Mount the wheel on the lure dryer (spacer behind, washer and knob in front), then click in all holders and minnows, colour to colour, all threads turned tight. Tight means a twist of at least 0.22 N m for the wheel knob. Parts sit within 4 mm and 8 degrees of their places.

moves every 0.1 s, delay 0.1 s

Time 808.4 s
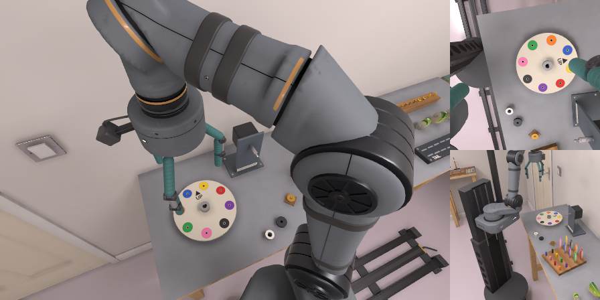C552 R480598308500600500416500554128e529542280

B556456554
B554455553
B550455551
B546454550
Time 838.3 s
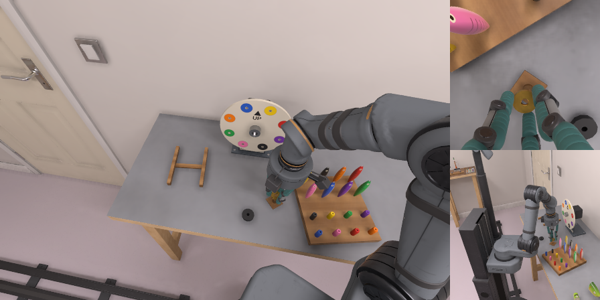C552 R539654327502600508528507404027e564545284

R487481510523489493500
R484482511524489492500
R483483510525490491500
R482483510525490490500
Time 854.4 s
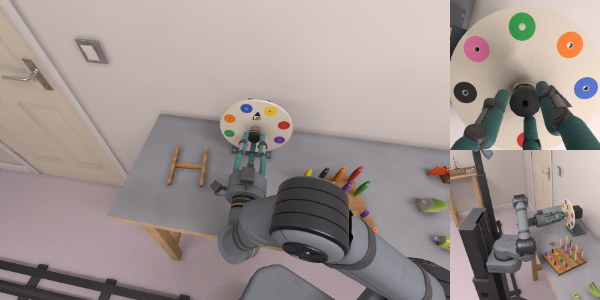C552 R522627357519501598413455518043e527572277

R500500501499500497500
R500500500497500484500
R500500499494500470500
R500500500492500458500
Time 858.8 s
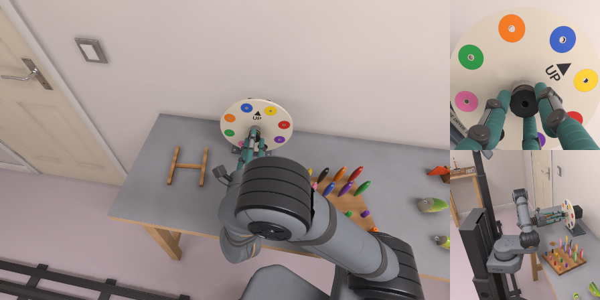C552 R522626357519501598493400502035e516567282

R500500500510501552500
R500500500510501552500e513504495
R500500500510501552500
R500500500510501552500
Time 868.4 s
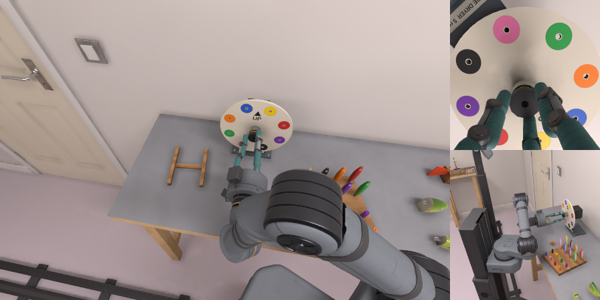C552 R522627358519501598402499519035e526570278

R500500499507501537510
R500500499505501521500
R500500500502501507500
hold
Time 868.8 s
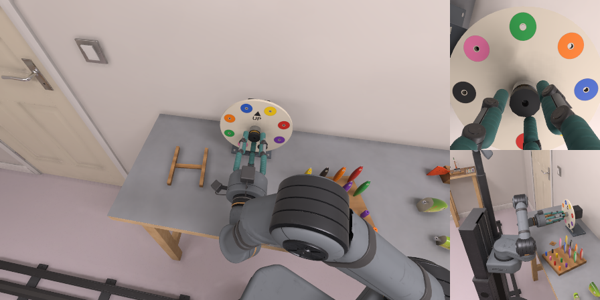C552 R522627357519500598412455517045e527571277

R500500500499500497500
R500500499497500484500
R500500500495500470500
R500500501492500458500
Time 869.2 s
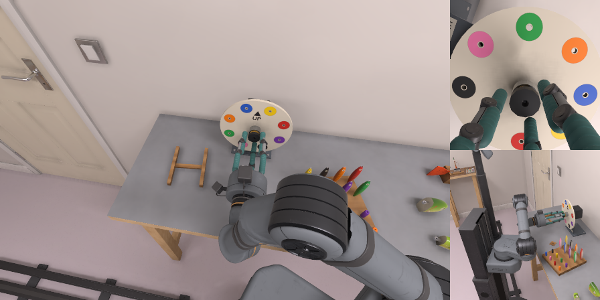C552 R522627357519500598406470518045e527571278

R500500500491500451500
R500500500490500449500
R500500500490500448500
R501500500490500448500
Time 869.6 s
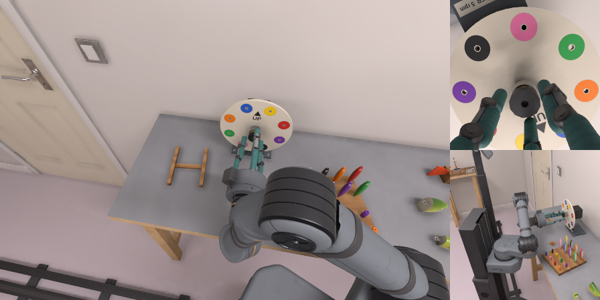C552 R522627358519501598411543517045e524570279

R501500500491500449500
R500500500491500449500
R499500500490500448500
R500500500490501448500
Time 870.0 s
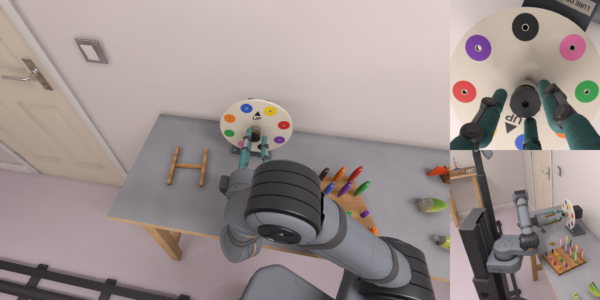C552 R522627357519500598468595506045e519569281

R500500500491501448500e490499503
R500500500490500448500e497500501
R501500500490500448500e500501500
R500500500490500448500e500501500
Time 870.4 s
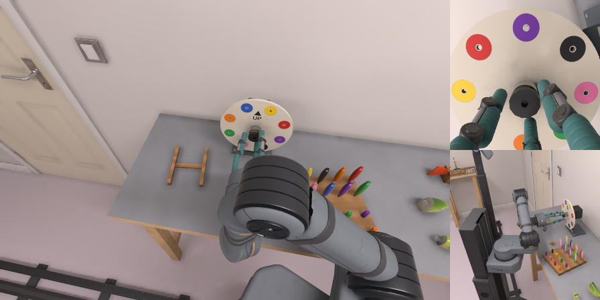C552 R522626357519501598545589491045e515567282

R499500500490500449500e499502500
R499500500490500449500e502501499
R500500500490499448500e501500500
R501500500490499448500e501502500
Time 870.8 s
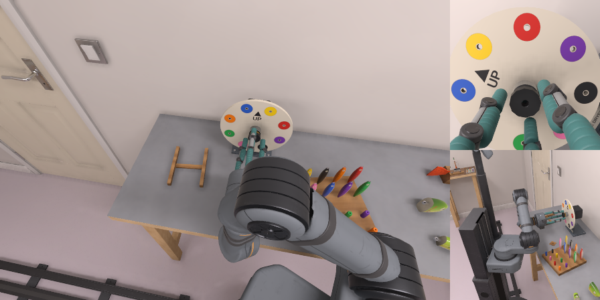C552 R522627357520501598594530481045e516568282

R500500500491500448500e500500500
R500499500491500448500e497499501
R500500500490500448500e499501500
R500500500490500448500e500501500
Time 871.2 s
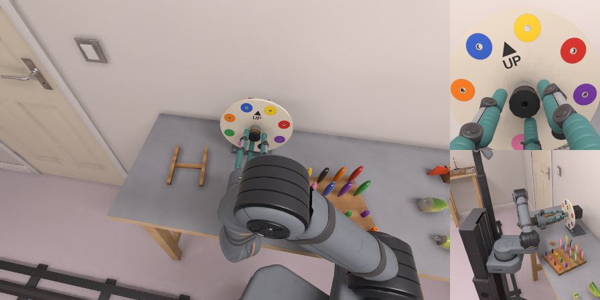C552 R522626357519500598586452483045e516568282

R500500500490500448500e500501500
R500500500490499448500e498500501
R500500500490499449500e500500500
R500500500490500449500e503500499
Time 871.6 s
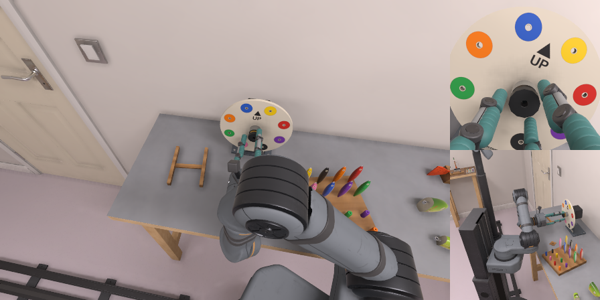C552 R522626357519501598526404496045e515567283

R500500500491500449500e500501500
R500500500492500456500
R499500500493500465460
R499500500496500479460
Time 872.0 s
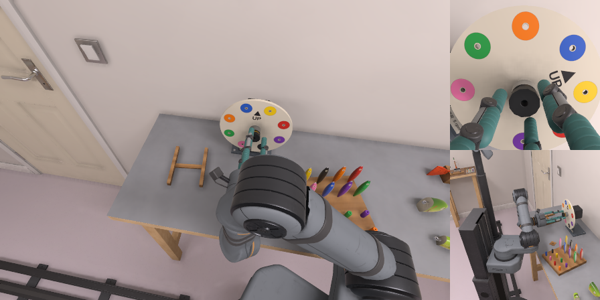C552 R522626358519500598458410509045e514568283

R501500500499500491460
R501500500500500498460
hold
hold
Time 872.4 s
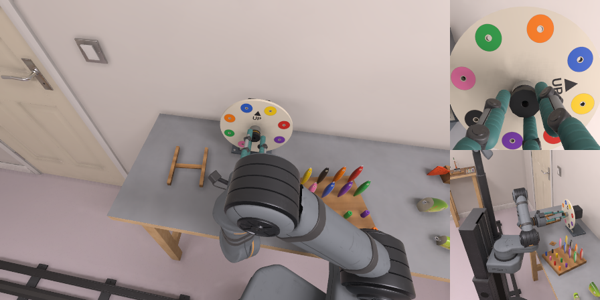C552 R522626357519500598446417511037e512568283

R500500500500500500500
hold
hold
R500500500503500515500
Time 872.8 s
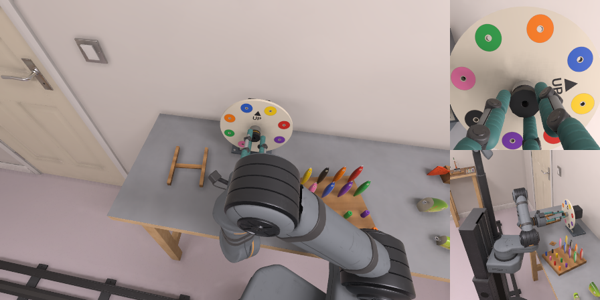C552 R522626357519500598446416511036e513568283

R500500500506500530500
R500500500508500541500
R500500500509500546500e513501496
R500500500510500549500
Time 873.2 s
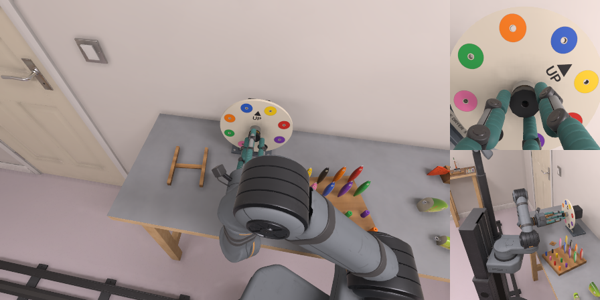C552 R522626357519501598491400503036e515568282

R500500500510500549500
R500500500510501549500
R500500500510501550500e512504495
R500500500510501550500
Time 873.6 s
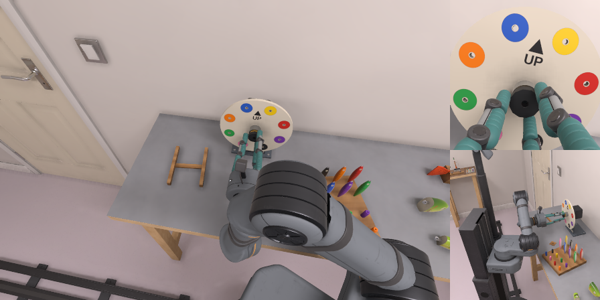C552 R522626358519501598561421489036e521568281

R500500500510501549500
R500500500510501549500e501503499
R500500500510501549500
R500500500510501550500e497502501
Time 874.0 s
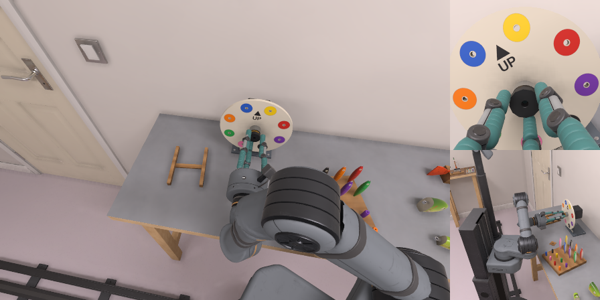C552 R522627358518501598597486482036e525569279

R500500500510501550500
R500500500510501549500e499501500
R500500500510501549500e497502501
R500500500510501550500
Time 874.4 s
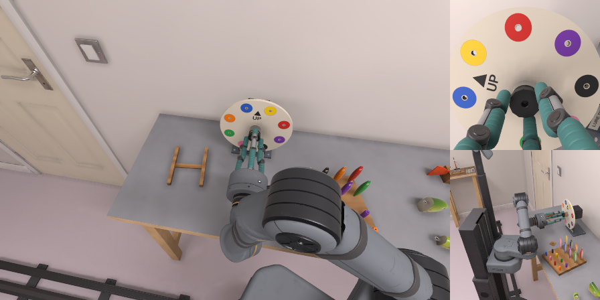C552 R522626358518501598580558485036e525570279

R500500500510501550500e497502501
R500500500510501549500
R500500500510501549500e497500501
R500500500510501550500
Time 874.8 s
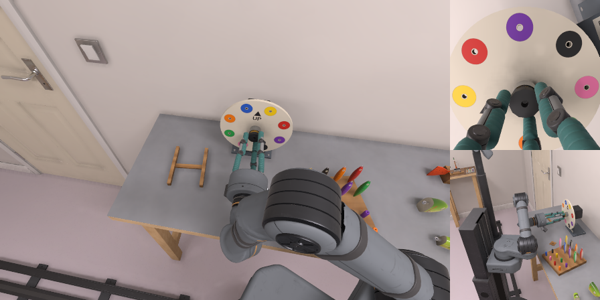C552 R522627358518501598518598496036e525570279

R500500500510501550500e497501501
R500500500510501550500
R500500500509501549500e499501500
R500500500509501549500
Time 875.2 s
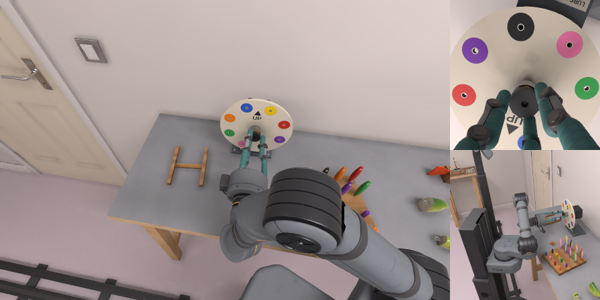C552 R522626358518500598446583510036e525570279

R500500500509501549500e497500501
R500500500508501544500
R500500500507501535510
R500500500504501520500
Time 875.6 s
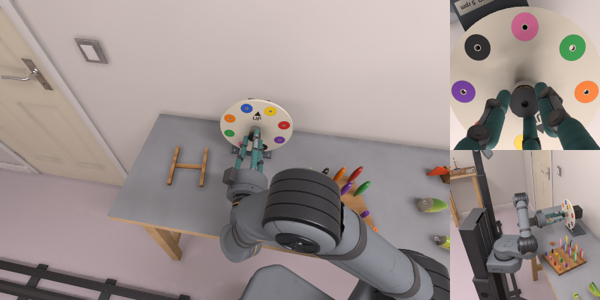C552 R522627358518500598406529517036e525570279

R500500500501501507500e498498501
hold
R500500500500500497500
R501500499497500485500
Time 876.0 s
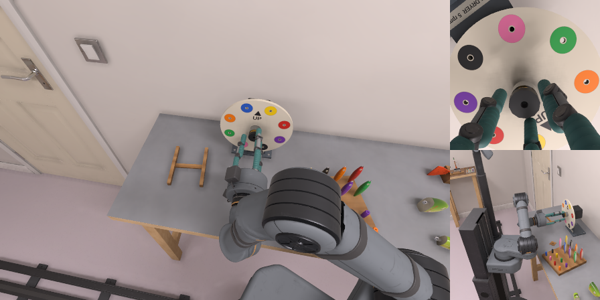C552 R522626358519501598403518518046e525570279

R501500500494500470500
R500500501492500458500
R500500500491500451500
R500500500491500448500
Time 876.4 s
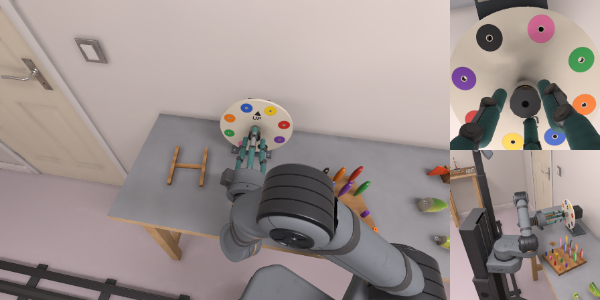C552 R522626358519501598424563514046e523569280

R500500500491500447500
R499500500490500448500
R499500500490501448500
R500500500490501448500e493500502
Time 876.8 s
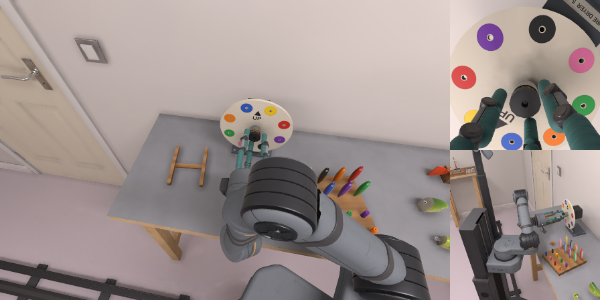C552 R522626358519501598492600501046e518568282

R500500500490500448500
R501500500490500448500e497501501
R500500500490500448500e503501499
R500500500490500448500e503501499
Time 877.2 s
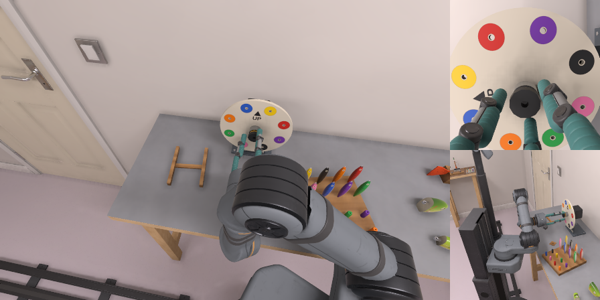C552 R522627358519501598565575487046e515568283

R500500500490499448500e498501501
R500500500490499448500e497501501
R499500500490500447500e501502499
R500500500491500448500e500501500
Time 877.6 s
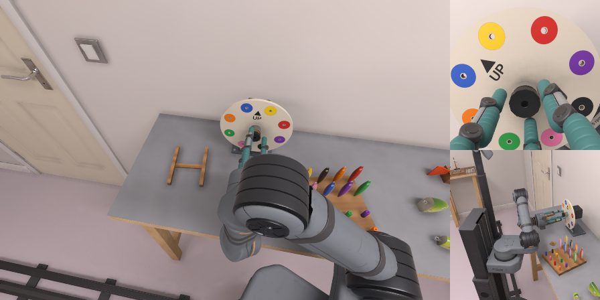C552 R522626358519501598598504481046e515567283

R501500500490500448500e501501500
R500500500490500448500e503499499
R500500500491499449500
R500500500492499455500e499501500
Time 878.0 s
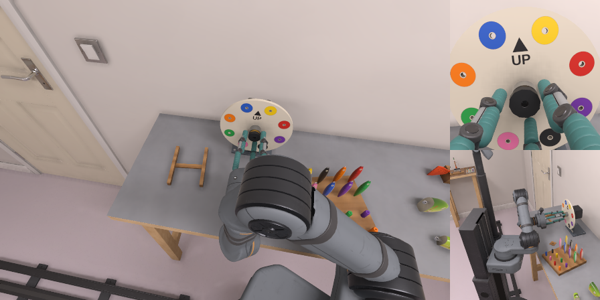C552 R522626358519501598571431486046e516567282

R499500500493500465460
R501500499496500479460
R500500500498500491460
R499500501500500498460
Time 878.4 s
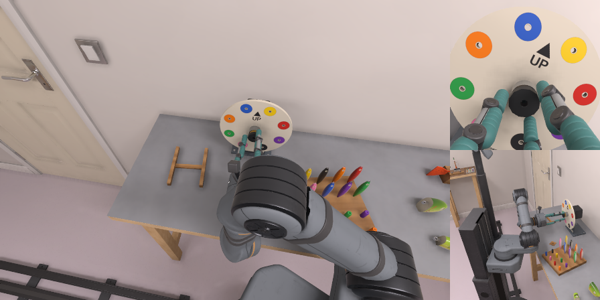C552 R522627358519501598535406494038e515568283

hold
hold
R500500500500500500500
hold
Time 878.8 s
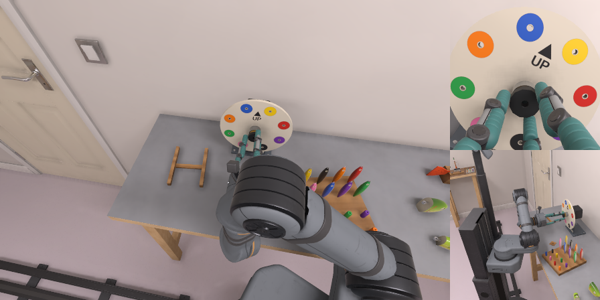C552 R522627358519500598534406494036e514568283

hold
R500500500503500514500
R500500500505500529500
R500500500507500539500
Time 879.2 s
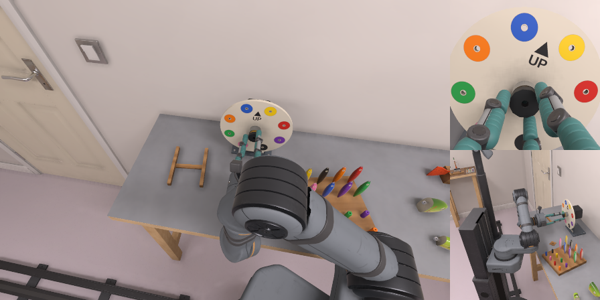C552 R522627358519500598547412491036e515568283

R500500500509500544500
R500500500509501546500e514504495
R500500500509501547500
R500500500509500547500
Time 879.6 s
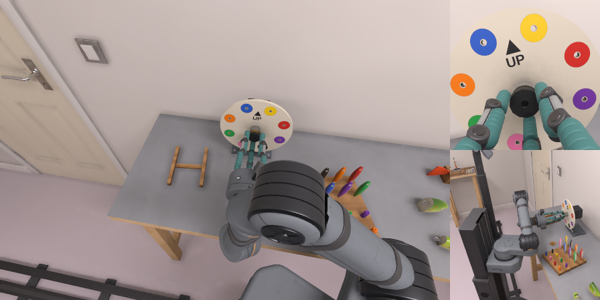C552 R522626358519501598591461483036e520568281

R500500500510501547500
R500500500510501547500
R500500500510501547500
R500500500510501547500e501502499
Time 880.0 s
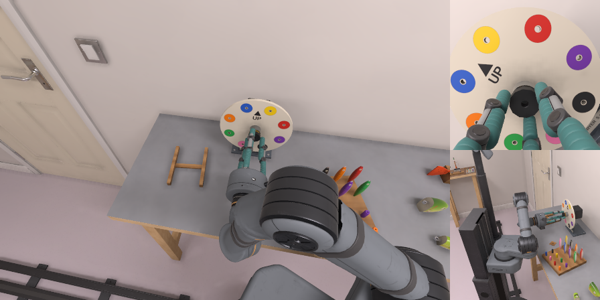C552 R522626358519501598593533482036e524569279

R500500500510501547500e497502501
R500500500510501547500
R500500500510501547500e497502501
R500500500510501548500
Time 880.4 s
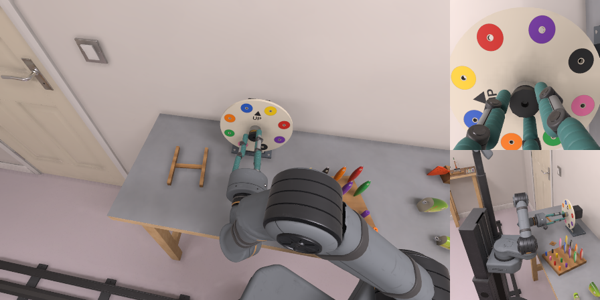C552 R522627358519501598548587490036e525570279

R500500500509501547500e497502501
R500500500508501541500
R500500500507501533500
R500500500505501525500
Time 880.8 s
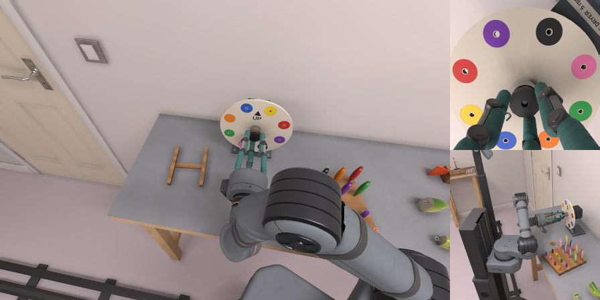C552 R522626358518501598487599502036e525570279

R500500500504501518500e497501501
R500500500502501511500
hold
R500500500501501502500
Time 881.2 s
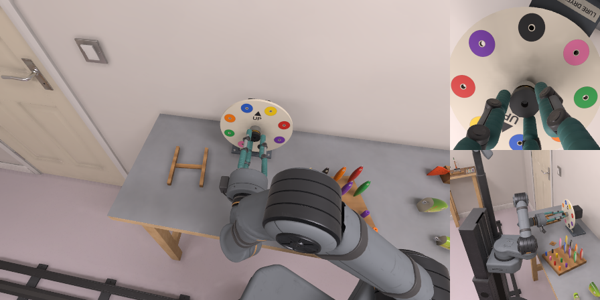C552 R522627358518501598467594506036e525570279

hold
hold
R500500500501501506500
R500500500502501511500
R500500500503501513500
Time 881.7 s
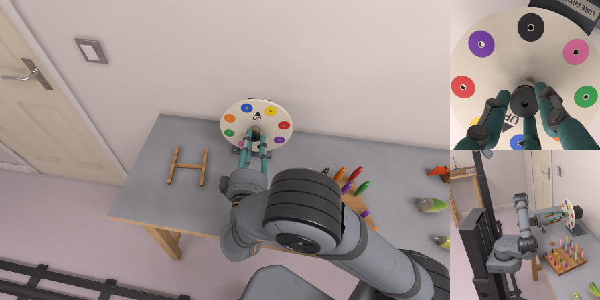C552 R522627358518501598464593506036e525570279

R500500500503501513500e497501501
hold
hold
hold
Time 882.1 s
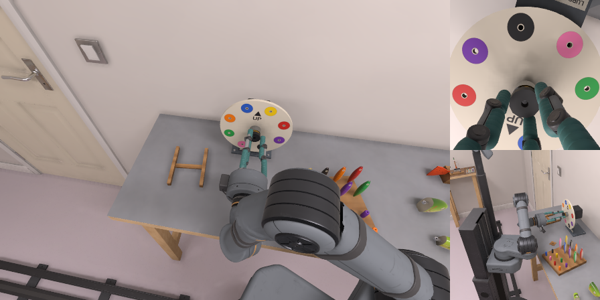C552 R522627358519500598452587509036e525570279

R500500500501501503513
hold
hold
hold
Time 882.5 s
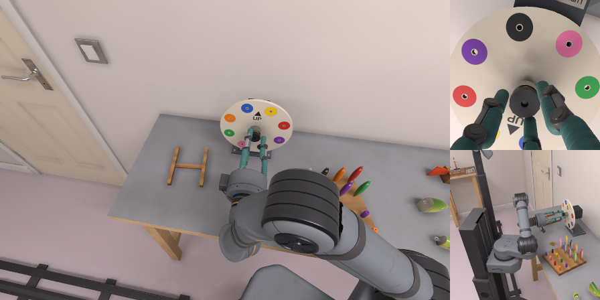C552 R522627358519500598450586510044e525570279

R500500500500500500500
hold
R500500496
R499500490e491498496
R496498481e487494490
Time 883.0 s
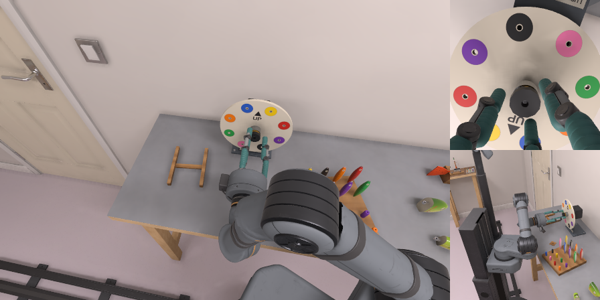C552 R522627357519500598450586510049e525570279

R493496472e487493481
R493492466e488491476
R494489463
R494490469
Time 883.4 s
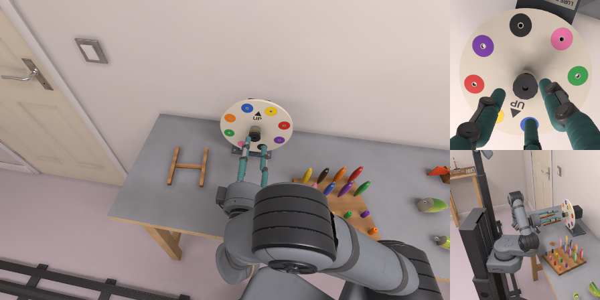C552 R520625346519500598450586509049e519567271

R496493479e496493485
R498496489e494494493
Re497498498
hold
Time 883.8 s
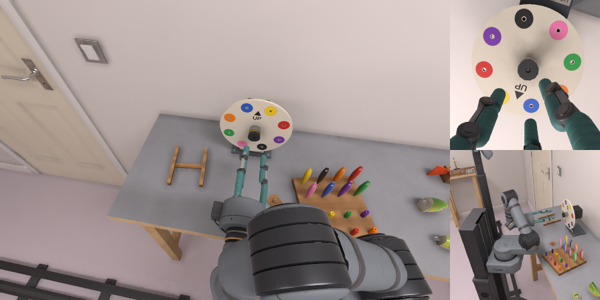C552 R518621336519500598450586509049e518564264

hold
hold
R501500500
R504500500500503503500
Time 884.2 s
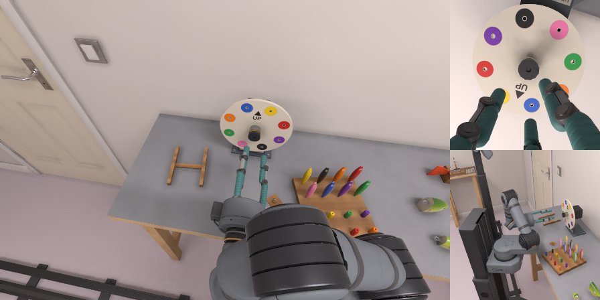C552 R518621336519500598450586510049e518564264

R510499499499508507500
R516499498498513512500
R522500496498518516500
R527502492497523520500
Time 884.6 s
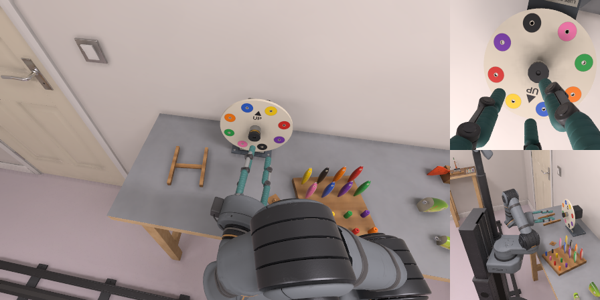C552 R522621335530504595443581514049e520562265

R527505487496528524500e517492511
R524509481494531528500e520491512
R517511474492532530500e522489511
R506512470491532532500e524489510
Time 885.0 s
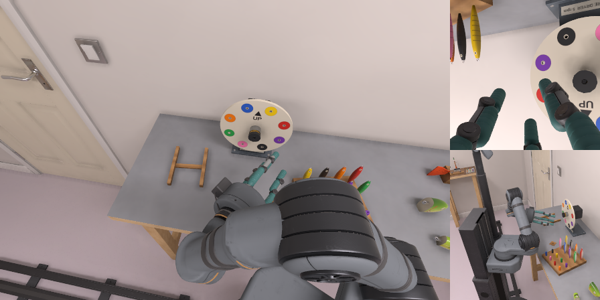C552 R533623330560526575428559537049e526559270

R494509468489531534500e525489509
R481504467488529535500e526488508
R470496469488526535500e525489506
R462487473488523534500e525491504
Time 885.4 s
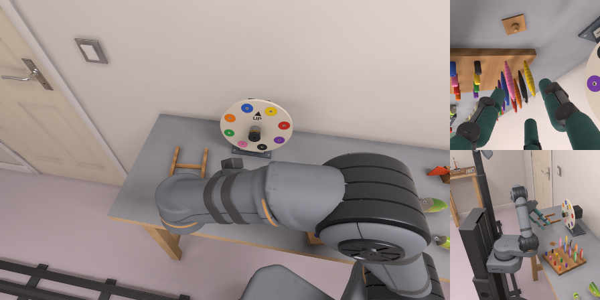C552 R531627316563568537429530564049e537554274

R460478478488519533500e524492503
R461472482490515531500
R465469487492511527500
R470469490494508522500
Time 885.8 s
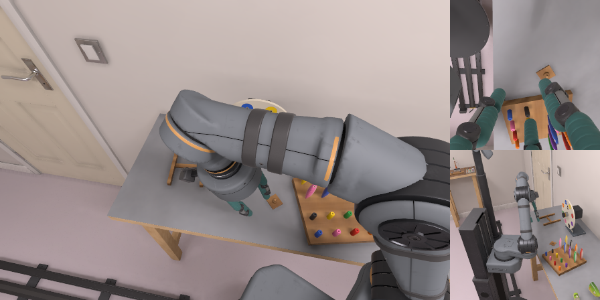C552 R514618306528596509442510581049e547550275

R477474493496506517500
R486481496497503512500
R494490498498501506500
R498497500
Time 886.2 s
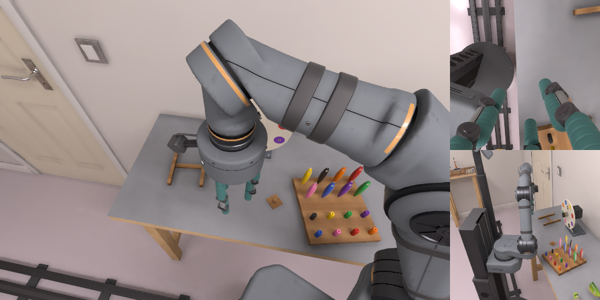C552 R504606302502600501448500585049e553547275

hold
hold
hold
B501498500
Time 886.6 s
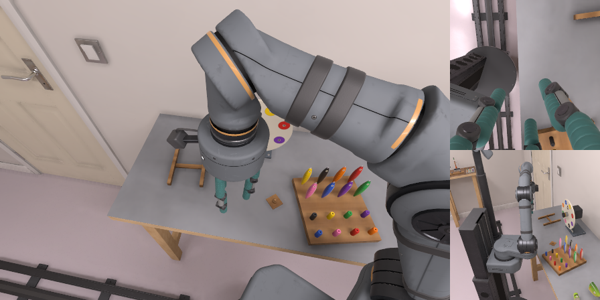C552 R503606302500600500448500585049e553547276

B504491500
B508480500
B513469500
B518460500
